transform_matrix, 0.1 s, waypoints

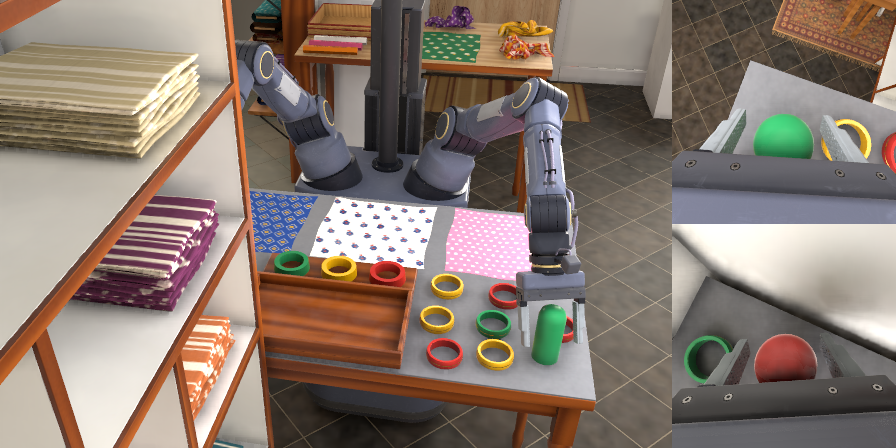R 625 -423 58, 24 -43 -87, -87 -50 0, 80. L 707 405 62, 48 14 -87, 26 -97 -1, 85. Base. Camera 1716 233 940, -82 -18 -55, -20 98 -2
right matrix: 0.435 -0.867 0.244 0.625 -0.751 -0.498 -0.433 -0.423 0.496 0.005 -0.868 0.058; gripper: 0.080
left matrix: 0.840 0.260 0.476 0.707 0.222 -0.965 0.137 0.405 0.495 -0.010 -0.869 0.062; gripper: 0.085
base: 0.000 0.000 0.000

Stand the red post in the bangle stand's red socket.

right matrix: 0.435 -0.867 0.244 0.625 -0.751 -0.498 -0.433 -0.423 0.497 0.005 -0.868 0.058
left matrix: 0.844 0.252 0.473 0.705 0.216 -0.968 0.131 0.405 0.491 -0.008 -0.871 0.059
